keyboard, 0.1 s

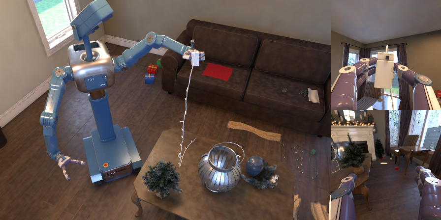R -612 1537 943, 82 16 -54, -55 -3 -84, 126, tips 0 -75 146, 12 74 147, -12 74 147. L 165 695 1115, 0 -44 -90, -100 6 -3, 31, tips 0 22 145, 12 -25 146, -12 -27 146. Camera 2342, 1 70 72, 100 -2 0

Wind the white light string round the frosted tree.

L> a14 r19 s9 k1 x14
